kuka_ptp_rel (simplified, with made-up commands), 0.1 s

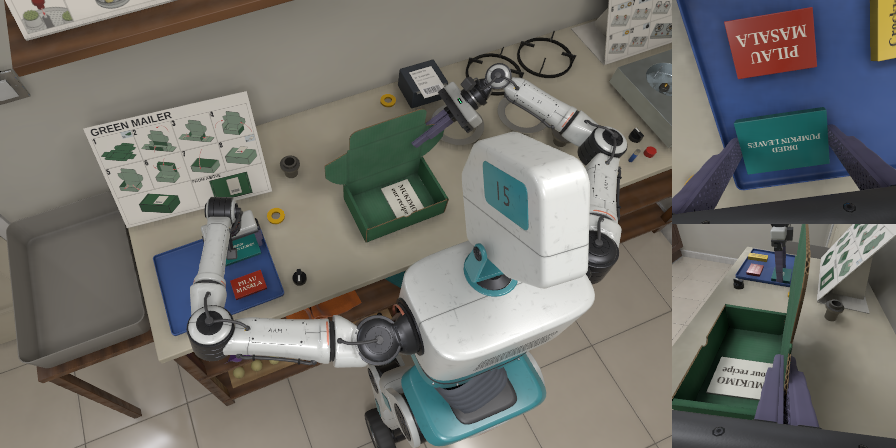R joints 85 44 -78 77 -47 71 -66, 543 -96 163, -2 82 -58, 100 3 0, 3. L joints 107 71 -115 92 -88 74 -159, 489 444 19, 14 0 -99, -1 100 0, 108. Torso joints 328. Base. Camera -202 395 1280, 46 -16 -87, -36 -93 -2

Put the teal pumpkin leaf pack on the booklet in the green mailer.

R: PTP_REL {A1 0.02, A2 -0.10, A3 -0.02, A4 -0.11, A5 -0.02, A6 0.02, A7 0.02}
R: GRIP(0.0)
L: PTP_REL {A1 1.82, A2 -0.22, A3 1.52, A4 1.17, A5 0.66, A6 3.12, A7 1.34}
L: GRIP(100.1)
